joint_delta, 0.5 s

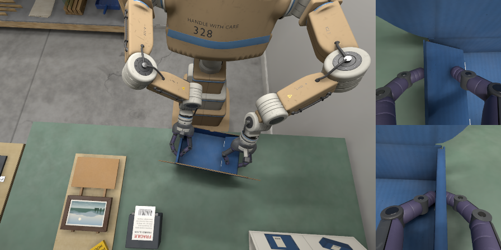R joints 86 0 -122 90 -72 -58 -74, 513 -126 27, 80 -11 -59, -13 -99 1, 3, tips 0 -9 145, 0 10 147. L joints 99 10 -118 84 -48 -17 -113, 545 105 64, 51 -13 -85, -13 -99 7, 33, tips 0 25 144, 0 -25 144. Torso joints 529. Base. Camera 623 -84 824, -29 -2 -96, -7 100 1

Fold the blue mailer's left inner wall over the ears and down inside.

R484491484490503467513497t500521489i500467479 L498464490478469489512485t500493501i500506501 B500500500
